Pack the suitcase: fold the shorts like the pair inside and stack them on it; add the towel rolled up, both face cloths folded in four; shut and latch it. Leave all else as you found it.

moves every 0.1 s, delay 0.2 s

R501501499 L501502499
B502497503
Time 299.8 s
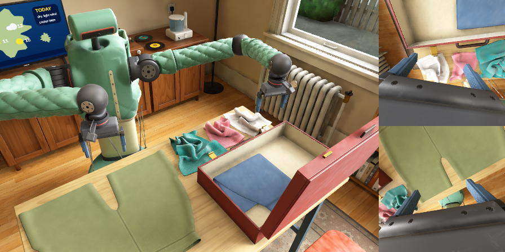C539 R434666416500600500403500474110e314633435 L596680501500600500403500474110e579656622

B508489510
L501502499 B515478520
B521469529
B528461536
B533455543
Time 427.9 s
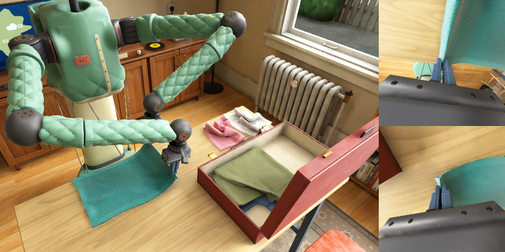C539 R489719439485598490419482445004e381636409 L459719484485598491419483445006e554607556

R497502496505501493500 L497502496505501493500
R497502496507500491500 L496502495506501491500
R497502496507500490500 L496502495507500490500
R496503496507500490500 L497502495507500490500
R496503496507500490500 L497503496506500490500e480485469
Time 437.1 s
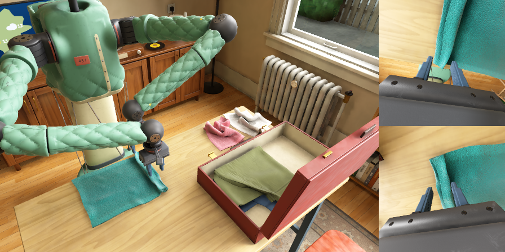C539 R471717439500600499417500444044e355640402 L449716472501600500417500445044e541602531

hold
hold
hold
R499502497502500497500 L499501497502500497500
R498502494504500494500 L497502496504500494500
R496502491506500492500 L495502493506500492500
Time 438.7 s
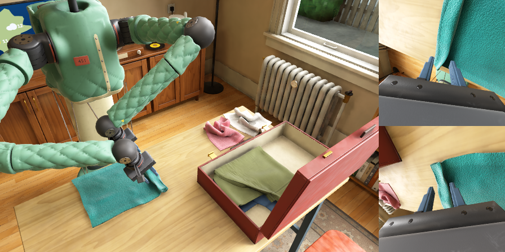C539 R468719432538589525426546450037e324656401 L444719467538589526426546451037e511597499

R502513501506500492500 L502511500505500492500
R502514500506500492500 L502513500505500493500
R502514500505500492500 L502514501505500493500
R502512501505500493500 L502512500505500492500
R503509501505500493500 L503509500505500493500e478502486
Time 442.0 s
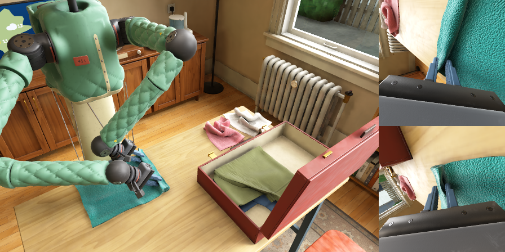C539 R473728436559571539441571461018e319673406 L450728470559571540441571461019e499603489

R499505498500500500488 L499504498500500500494
R499504498 L499504498500500500494
R500504498e494495499 L499504499
Re495493498
R501502499
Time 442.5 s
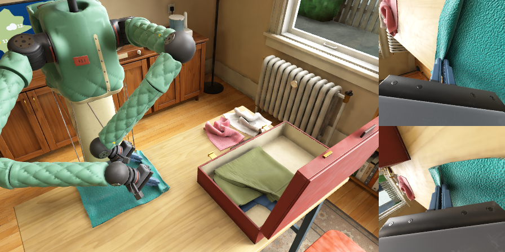C539 R472730435559571539441571461004e318673406 L449730469559570540442571461005e498605488

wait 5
R501502500
hold
L501501499500500501500
R501500499498500502500 L501499499499500503500
R500497499497500505500 L500497499497500505500
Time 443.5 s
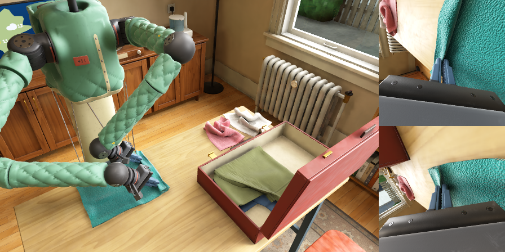C539 R472730435559571539441571461004e318672406 L449730470559571540442571461005e498605488

R500492500495499508500 L500493499494500508500
R499488499492499511500 L499489498493500511500e521482519
R499485498491500513500 L499485499492500512500
R499484498492500512500 L499484498492500512500
R498483498492500512500 L499482498492500512500
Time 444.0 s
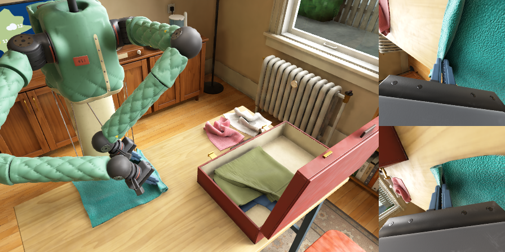C539 R471725435549581532433559455004e324662403 L448725469548581533432558455005e508599496

R498481498492500513500 L499481498492500512500
R499479498492500512500 L499480498493500511500
R500479498492500511500 L500478498493500511500
R501476499494500510500 L500475499494500510500e521483529
R502473500495500509500 L502474500495500509500e518482528
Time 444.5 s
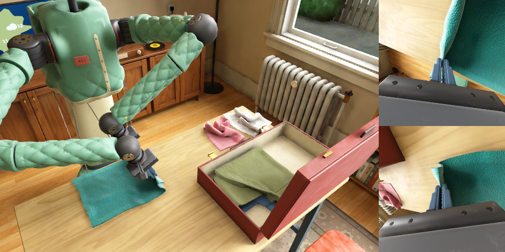C539 R470714434530593519422536448004e333648400 L447714468529594520422535448005e523593511

R503469500494500509500 L502470501495500508500
R504468502494499509500 L504469501495500508500
R504468502495499508500e518466500 L505468502495500508500
R505467503495500508500 L506466502495499508500e519484537
R506466503494500508500 L506466503495500508500e518485537
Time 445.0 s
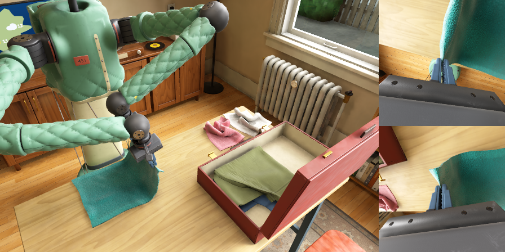C539 R471697435514599509418517445004e343632400 L448697469514599510418517446005e534587528

R506466503495500508500 L506467502495500508500e517489536
R506469503496500507500 L506470503496500506500e513489533
R507469503497500505500 L507470503498500504500e509487529
R508468503 L508468503499500502500e507484527
R509468505 L509468504e505483525
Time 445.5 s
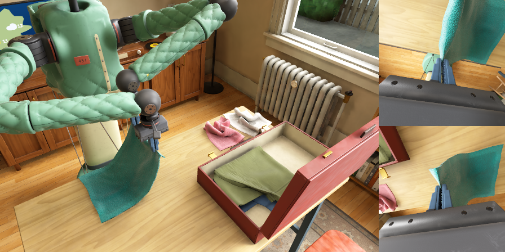C539 R473678437501600501417501444004e354617402 L451678471501600501417501445005e542581545

R510468506 L510468505e504483526
R511469506 L511468506e503484526
R513469507 L512469507e503485527
R513471507 L513471507e503486526
R514471507 L514471507e504488528
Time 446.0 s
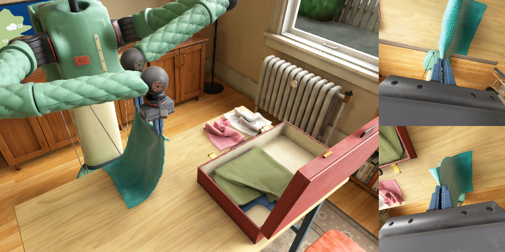C539 R479660440500600500417500444004e360608404 L456660474500600500417500445005e544574558

R514471509 L514472508e504489529
R515474509 L515473509e504491529
R516476509 L516475509e504492529
R516478509 L517478509e504494529
R517480511 L517481509e504496529
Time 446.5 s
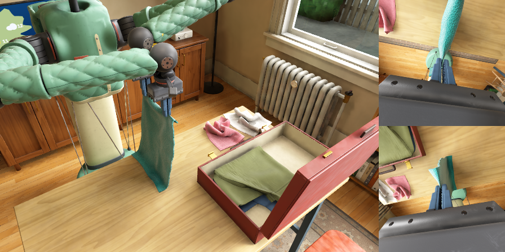C539 R487643446500600500417500444004e369599409 L464643480500600500417500445005e547570572

R520482512 L519482511e505498532
R522484513 L522483513e506500534
R524485514 L524485515e507503536
R525486515 L525487516e506504537
R521490514 L521490513e505504533
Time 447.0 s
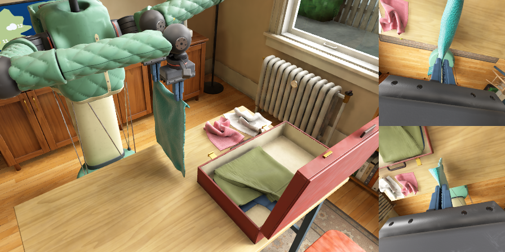C539 R498632453500600500417500444004e381593415 L475632487500600500417500445005e550571587

R516493510 L516493509e503504525
R508497503 L508497503e502502517
hold
R499502497
hold
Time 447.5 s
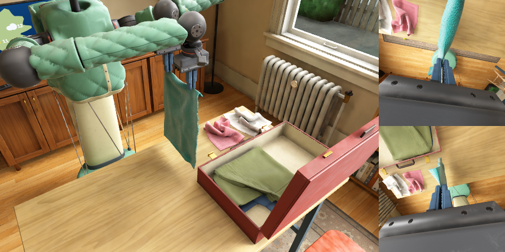C539 R507628459500600500417500444004e388591419 L484628493500600500417500445005e552573595

hold
hold
hold
L499501497
hold
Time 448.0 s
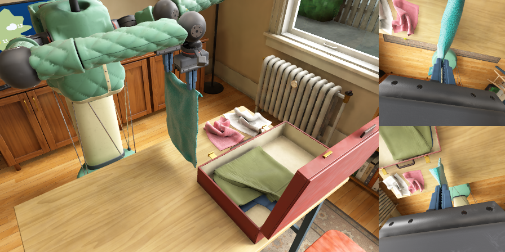C539 R507628459500600500417500444004e389591419 L484628493500600500417500445005e552573595

hold
hold
L500501499
hold
hold
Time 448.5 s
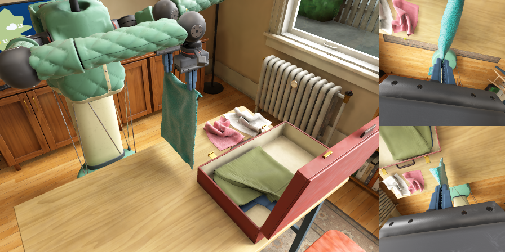C539 R506628459500600500417500444004e389591419 L484628492500600500417500445005e552573595

L499501498
hold
hold
hold
hold
